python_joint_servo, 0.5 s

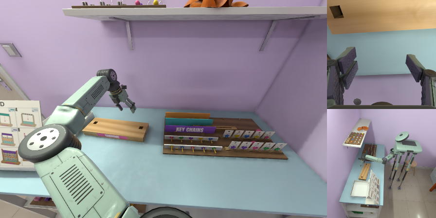R joints -65 101 84 68 74 87 6, 813 273 132, 21 -15 -97, 21 97 -11, 85. Torso joints 609. Base. Head 3 36. Camera 243 5 555, 81 4 -59, 5 -100 0
arm.servo_j([-1.135, 1.767, 1.460, 1.193, 1.289, 1.521, 0.109])
arm.gripper.move(0.085)
torso.move(0.609)
base.move(0.000, 0.000, 0.000)
head.move(0.051, 0.626)

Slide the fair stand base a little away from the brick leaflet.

arm.servo_j([-1.050, 1.734, 1.566, 0.990, 1.429, 1.401, 0.026])
